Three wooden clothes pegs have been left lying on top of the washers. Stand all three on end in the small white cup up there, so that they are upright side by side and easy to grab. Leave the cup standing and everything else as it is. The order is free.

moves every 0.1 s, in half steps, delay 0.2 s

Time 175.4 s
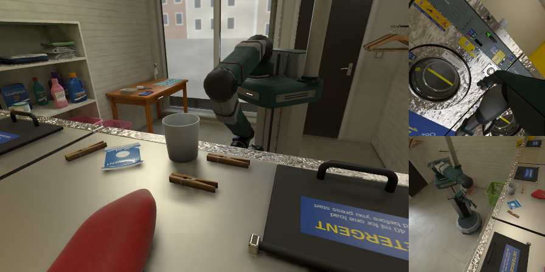C525 R521633428479588458452453426096t515488623i521606624m504606625e511537420

hold
Rm500498500
Ri498500500m500481499
Ri496500500m500456485
Ri495500500m501445462
Rm502460457
Ri498500500m502483470
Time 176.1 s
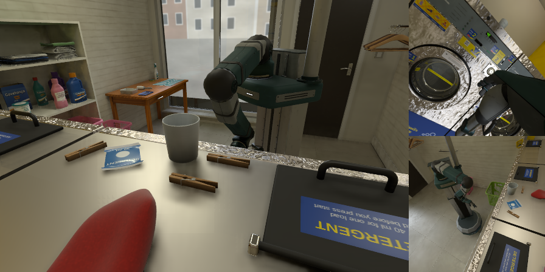C525 R521633428479588458452453426085t515488623i518605624m504571617e511537420

Rm501496488
Rm500499494
Rt500501500i500499500m500500495
R500492492500498500500t500512501i500489501
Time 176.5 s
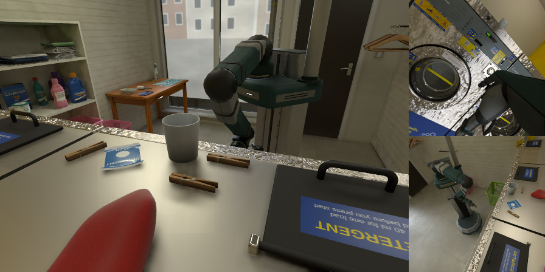C525 R521633428479588458452453426072t515488623i516605624m506543579e511537420

R498482478500496500500t500513501i500487501
R497464455500492500500t500514501i500485501
R495446433500490500500t500513500i500486500
R495430419502486501500t500513500i500487500
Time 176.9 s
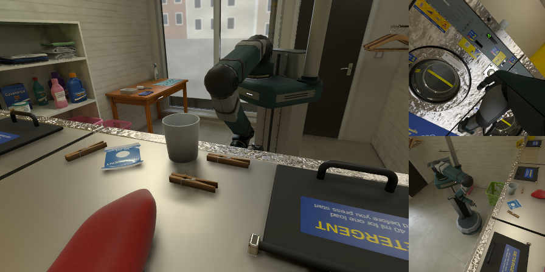C525 R521630425480588457453453425054t515499624i516593625m506543574e512534419

R495422410507484502500t500513500i500488500
R495416410509484504500t500511500i500490500
R496412412512484505500t500509500i500495500
R495408419514484507500t500498500
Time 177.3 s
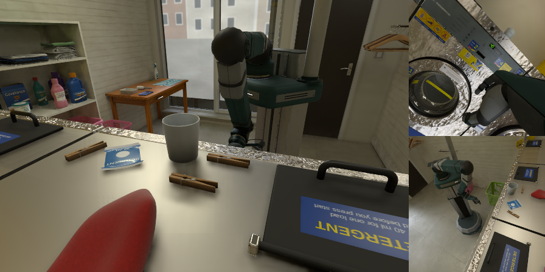C525 R520616408483589458461455420030t515515624i516576625m506543574e517510415

R497402426514486507500t501508499i501488498m500500498
R498396435514486507500t500503500i499498500m500501500
R499392440517486508500t501515497i501487497m500500499
R499388447517486508500t499499500i499504501m500500501
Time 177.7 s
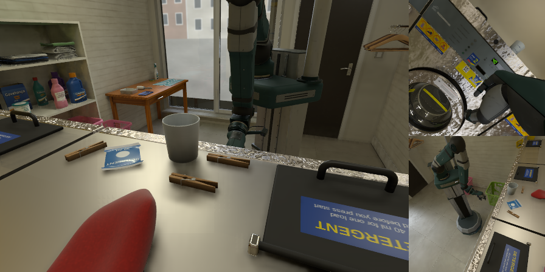C525 R519597392482592465472461412019t516522624i516567625m506543573e526476422

R500384452517486508500
R500384459517486508500
R500382461517486508500
R500384461517486508500i500501500
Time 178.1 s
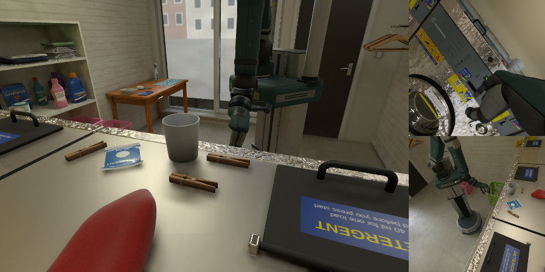C525 R519574382480594474483470406018t515524624i515570625m506544574e537450442

R498384461517486508500
R499386457516486506500
R500388451516486506500
R500398438516486506500
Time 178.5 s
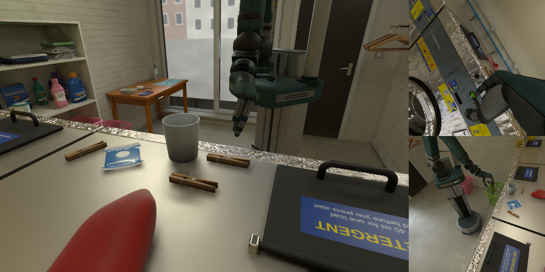C525 R518550374476595482495480402020t515522624i515571626m506544574e545437463

R499410424514484507500
R498432405514484507500
R499458391512484505500
R500484380512486505500
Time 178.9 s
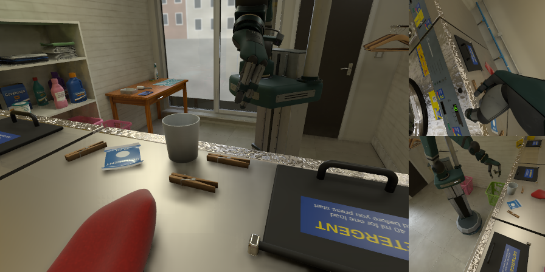C525 R518530361472596490506491401020t515522624i515571626m506544574e547435469

R498502381509486504500
R495514394505490503500
R494522413
R493520442498498500500
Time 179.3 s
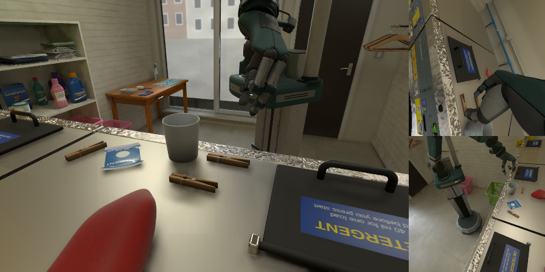C525 R517527337470595496516500401020t515522624i515571626m506544574e544443451

R494514470
hold
R498502500
hold
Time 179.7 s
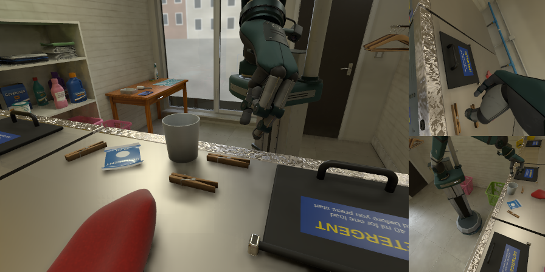C525 R516531327470595495517501401020t515522624i515571626m506544574e542451439

hold
R500500500
hold
hold
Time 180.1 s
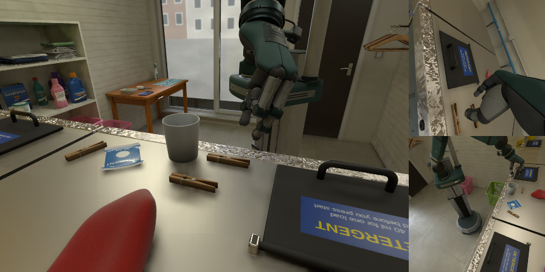C525 R516531327470595495517500401020t515522624i515571626m506544574e542451439

hold
R495514503
R492532508500502500500
R487548514
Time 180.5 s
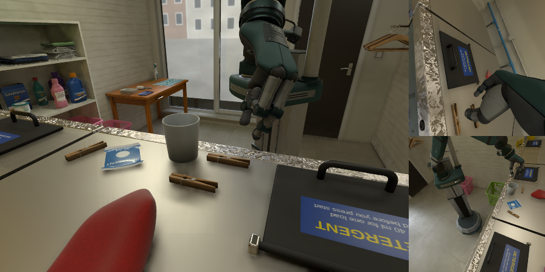C525 R516531327469595495517500401020t515522624i515571626m506544574e542451439

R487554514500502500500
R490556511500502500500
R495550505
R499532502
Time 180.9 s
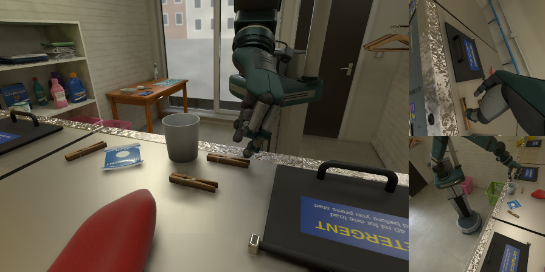C525 R514541329469595495515500401020t515522624i515571626m506544574e541452438

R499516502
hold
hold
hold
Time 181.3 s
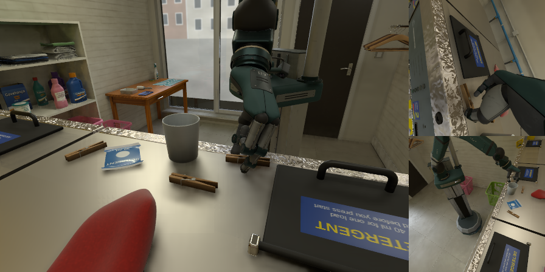C525 R513546330469595495515500401020t515523624i515571626m506544574e540454436

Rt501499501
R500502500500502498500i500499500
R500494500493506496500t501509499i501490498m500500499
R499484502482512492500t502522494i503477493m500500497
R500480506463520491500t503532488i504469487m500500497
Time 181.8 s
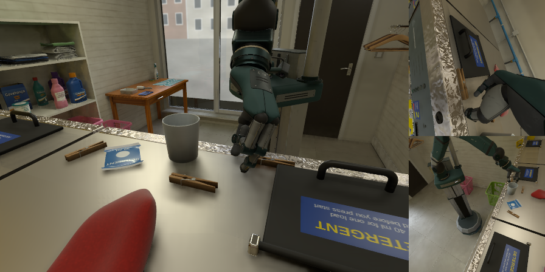C525 R513546330470595495515500401019t515523624i515571626m506544574e540454436

R501482510447524487500t499493501i498508502m500500501
R502486514438524483500
R501488512441524478500t499485504
R501488512460526465500i498506501m500500501
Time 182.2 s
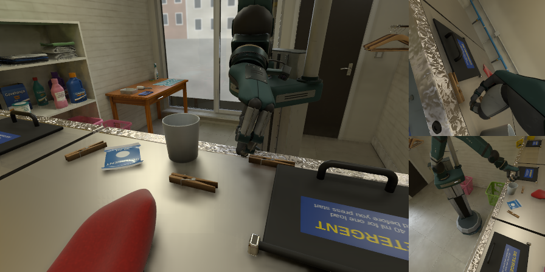C525 R513543330474594477502476403000t516540620i520552621m506544572e541450441

R502490510486526454500
R503490505514524449500
R504492501535522452500
R504494501546524455500
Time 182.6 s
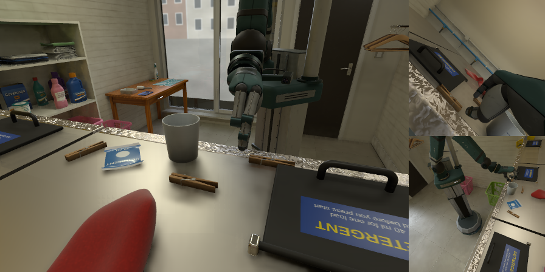C525 R514540332489588455476453415015t515525624i515568625m506544574e541448444

R505496503547524459500
R505498503532520471500
R505498503516512483500
R503500503
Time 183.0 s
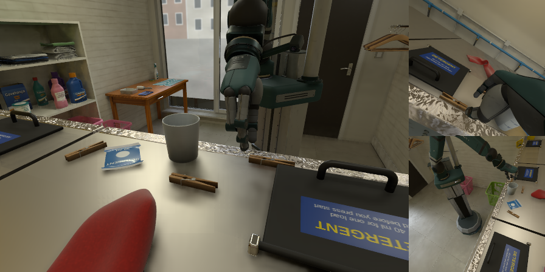C525 R517539333514597481451490413016t515525624i515568625m506544574e540448444

R501500504501502498500
hold
hold
R503512497500498500500
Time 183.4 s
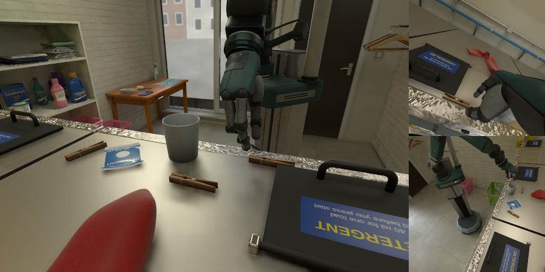C525 R518539334520597487446500416016t515525624i515568625m506544574e540449442

R509526494
R509532494500498500500
R505530497
R502520500
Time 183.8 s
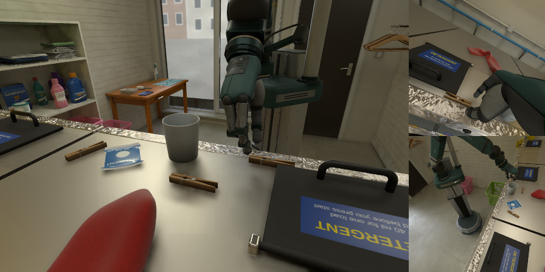C525 R518542333520597487446500416016t515525624i515568625m506544574e540450441

R500510502
hold
hold
hold
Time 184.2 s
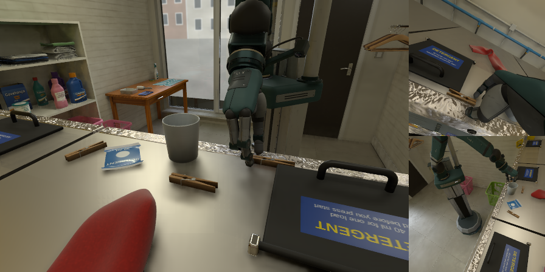C525 R519546332520597487446500416015t515525624i515568625m506544574e540451439

R498502500t500504500i500496500
R496502501
Rt500504500i500496500
R496502499t499504500i500496500
R496502501i500496500
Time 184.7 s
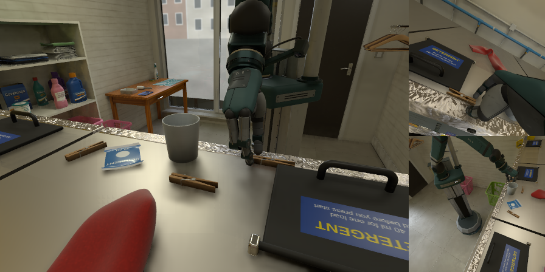C525 R519546333520597487446500416011t516528624i515565625m506544574e540451439

Rt499504500i500495500
R498504500500500500500t500504500i501495500
R498506500t500504500i501495500
Rt500505500i500501500
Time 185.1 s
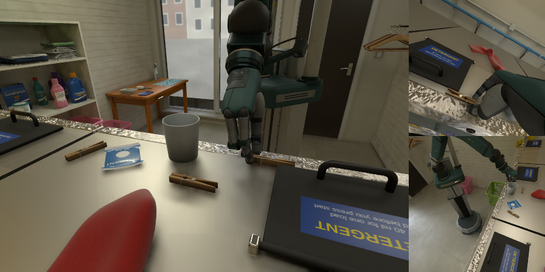C525 R518546333520597487446500416005t516532624i515560626m506544574e540451439

Rt499505500
Rt499506500
Rt499507500
Rt499503499i500497499
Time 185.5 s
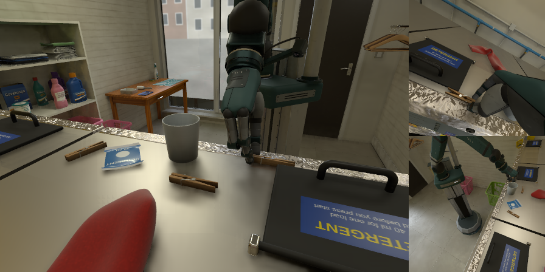C525 R518546333520597487446500416003t516535625i516561626m506544574e540451439

Rt500506497i501492498m500500499
Rt500510496i502489497m500500497
Rt500512496i502489497
Rm500500497
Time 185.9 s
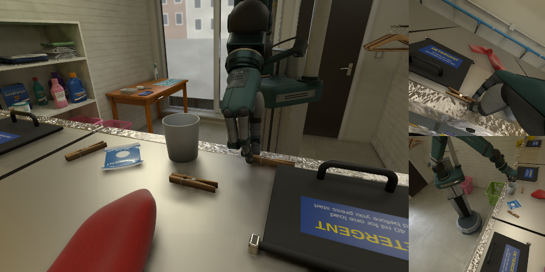C525 R518546333520597487446500416001t516536625i516560625m506544574e540451439

Rm500500497
Rm500500497
R500504500
R500494500m500500497
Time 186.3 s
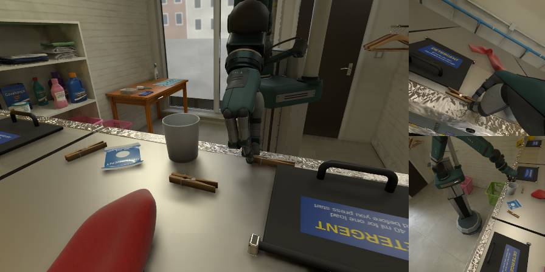C525 R518546333520597487446500416000t516536625i516559626m506544569e540451439

R498478500499498502500
R496450501494490510500t500509497i501491497m500500497
R493430504489480521500t500506498i500494498m500500497
R491430506482468536500t500505498i500496498m500501498
R489438507478462549500m500500501
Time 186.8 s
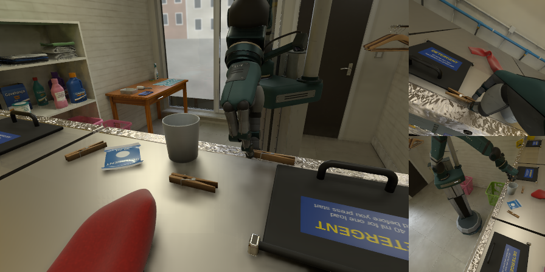C525 R518541333518597486448497414000t516537625i516559626m506544566e540449442

R489448505475460556500i501495498
R489452507474464558500t500507498i501493498
R489456507477466562500i501492498m500500499
R489460507482470565500i501493498
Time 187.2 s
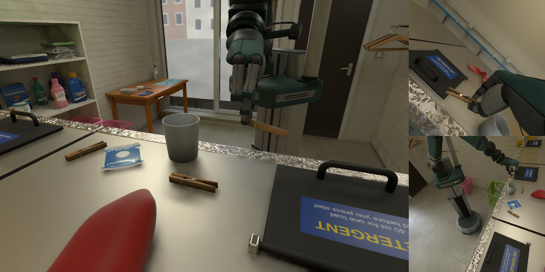C525 R515528333492596473476472407000t516537624i516560625m507544566e542444450

R485462506486472568500i501492498
R481464505491476568500i501493498
R472464505500478570500t501505499i501495499
R464468505506480571500m500500501
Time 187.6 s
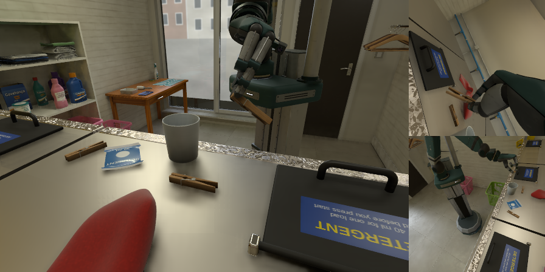C525 R511519334460580455514456411000t516537624i516560625m507544565e544441455

R454478506510484572500m500500502
R444486506512488571500t500506498i501493498
R438500508510492563500t500505498i501494498
R438508508508496554500t500505499
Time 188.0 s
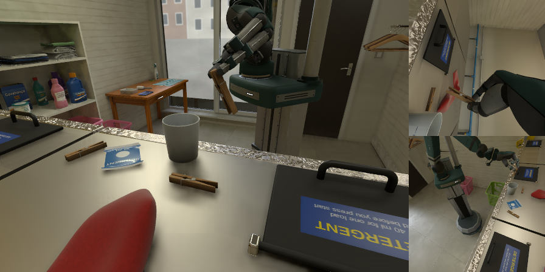C525 R503511335433553448545473415000t516537624i516560626m507544566e544440457

R454510506504500532500
R476504502i500495499
hold
hold
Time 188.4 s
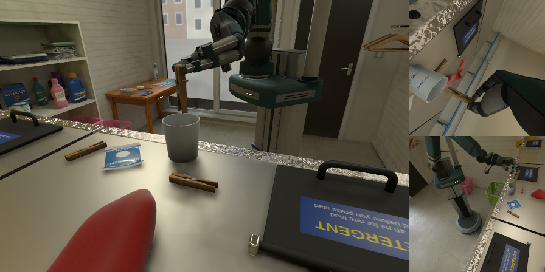C525 R491511336420528448554497416001t516536625i516559625m507544567e541442454

hold
hold
R495510503495502497500
R495520505492504494500
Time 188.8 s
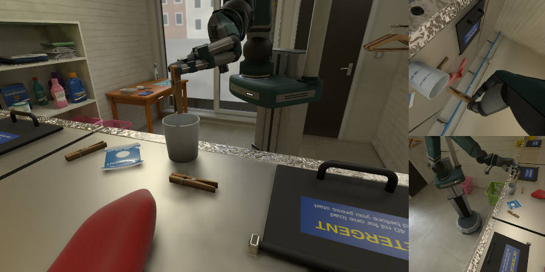C525 R491511336419528448553497415000t516537625i515560626m507544567e540442454

R495536503
R496548501
R498558500
R500558500
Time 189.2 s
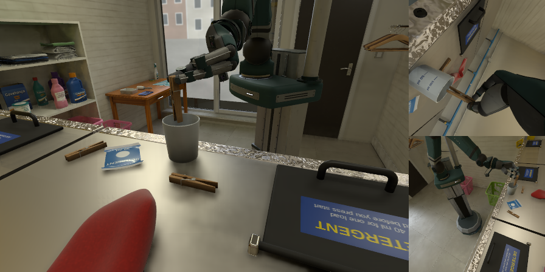C525 R490516336419528448552493415000t516537625i515560626m507544567e539443452

R502550500
R500540500
R500526502
R500514502
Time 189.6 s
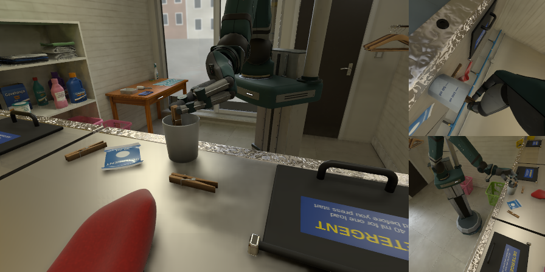C525 R490527336419528448552493415000t516537625i515560626m507544567e537447446

hold
R500502500
hold
hold
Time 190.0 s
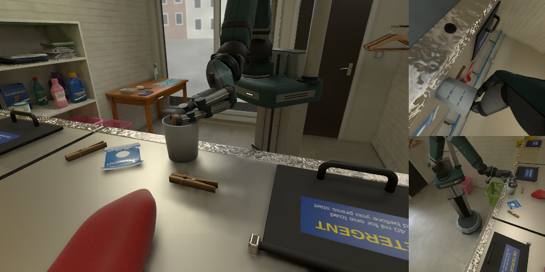C525 R490530336419528448552493415000t516537625i515560626m507544567e536449444

Rt500503499i501495499
Rt500501500i500498500
Rt500499500i500501500
Rt500497500i499503500
Rt500496500i499505500
Ri500504500
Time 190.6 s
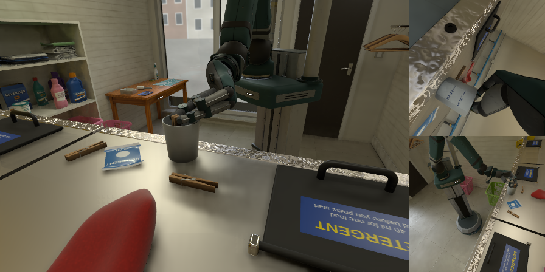C525 R490530336419528448552493415002t516536625i515561626m507544567e536449444

Rt500497500i500501500m500500502
Ri500499499m500501503
Rt499499499i500498499m500501504
Rm500500502
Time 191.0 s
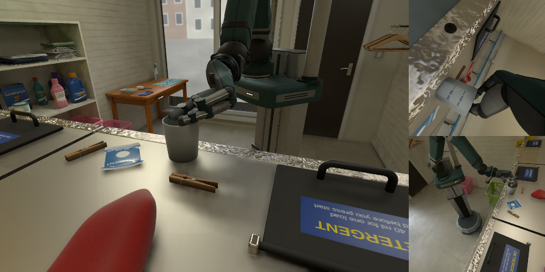C525 R490530336419528448552493415008t516532625i515565626m507544567e536449444

R500498500m499500502
R502494501m499500502
R502486501
R505474503m500500502
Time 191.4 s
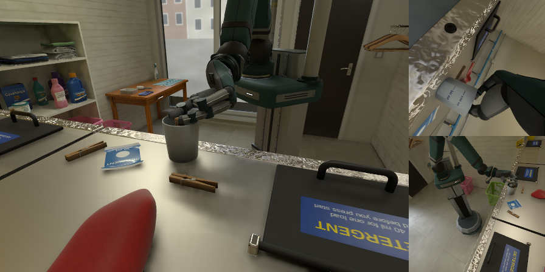C525 R490530336419528448552493415008t515531624i515563625m507545571e536449444

R505464505500500500500
R505466505
R503476503m500499501
R502488501
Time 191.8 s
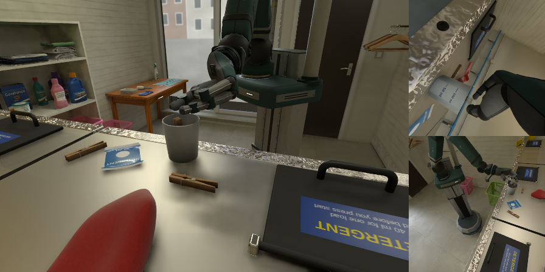C525 R490525337419528448552493415008t515531624i515563625m506544573e537446447

R500496500500500500500
hold
hold
R502486493502500493500t500493500i500507500
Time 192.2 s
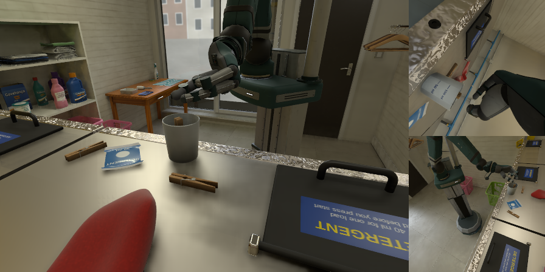C525 R491522337419528448552493415008t515531624i515563625m506544574e538445449

R507472480507500486500t500489500i500511500
R516468457514500474500
R523480436519502462500
R525510421527508452500
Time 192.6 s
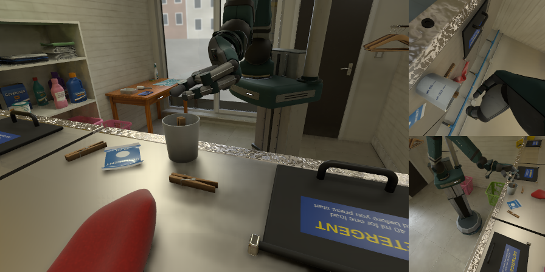C525 R491520335421533449552492415016t515525624i515569625m506544574e539444450

R525542419532512446500
R518570435534518446500
R515586455533522450500
R509584477525520462500
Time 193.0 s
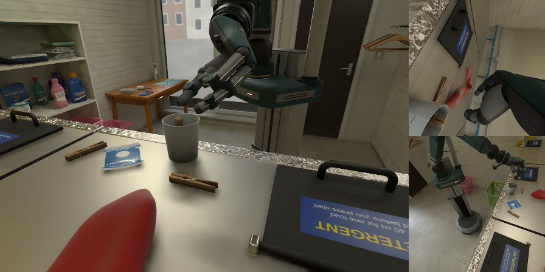C525 R496522321434564461545492411024t515520624i515574625m506544574e538449442

R504576491516516475500
R501560498507508488500
R502544500
R502524500500500500500
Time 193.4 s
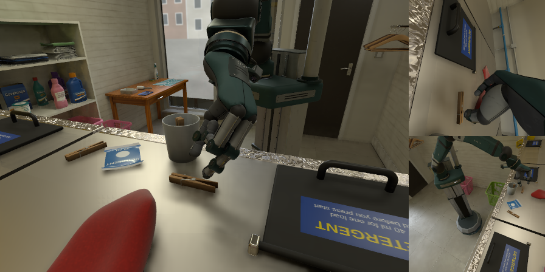C525 R498540316451586484531499405024t515520624i515574625m506544574e535461430

R502512501
hold
hold
R500502500
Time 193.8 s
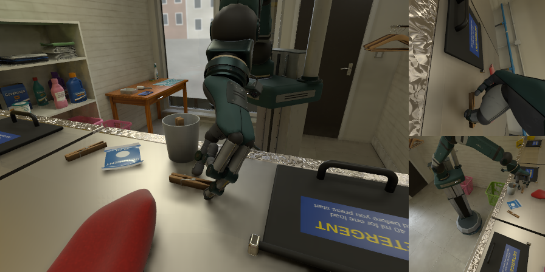C525 R498546316452587485529500404024t515520624i515574625m506544574e535464428

hold
hold
R504502509t501505500i500496500
R509500518
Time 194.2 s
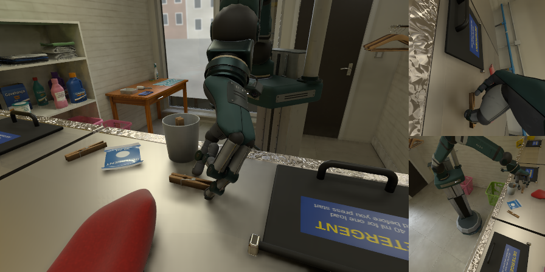C525 R499546316452587485529500404024t515520624i515574625m506544574e535464428

R515500527500498500500i500496500
R516500529t500503500i500495500
R515500525t500503500
R511500520i500495500
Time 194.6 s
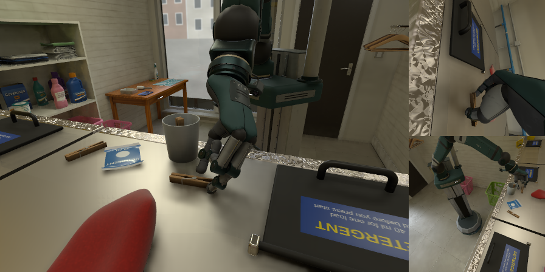C525 R500546319452586485530500405018t515524624i515571625m506543574e536461430

R508502514t500503500i500495500
R504502509t500503500i500495500
Ri500495500
Rt501503501i501494500
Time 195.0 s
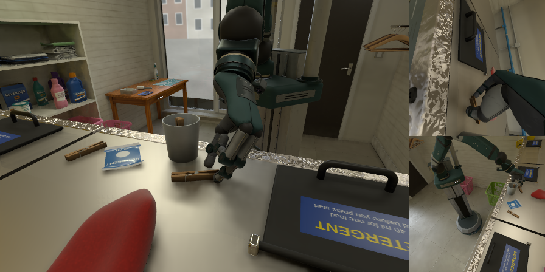C525 R503546323452586484530499405012t515527624i515566626m506543574e537458433

Rt501503501i501494500
Rt500504500i501493499
Rt500506500i501493500
Rt501506500i501494500
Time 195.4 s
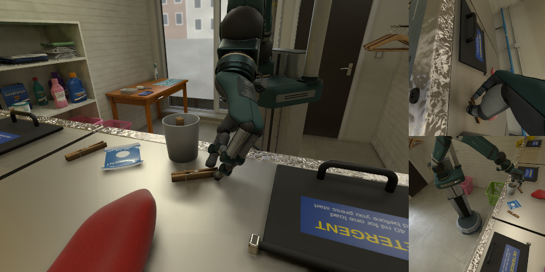C525 R503546323452587484530499405007t515530625i515561626m506543574e537457433

Rt500502499i500498499
Rt501506497i501495497m500500499
Rt501510496i502491496m500500497
Rt501510497i502489496
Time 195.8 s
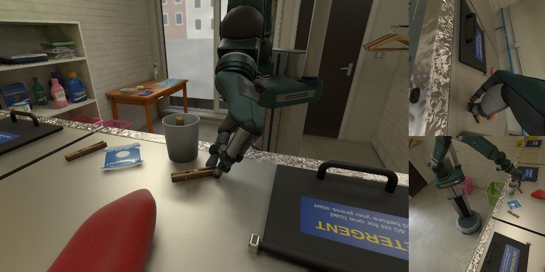C525 R503546324452587484530499405002t515533625i516557626m506543574e537457433

Rm500500497
Rm500500497
Rm500500497
R498500500m500500497
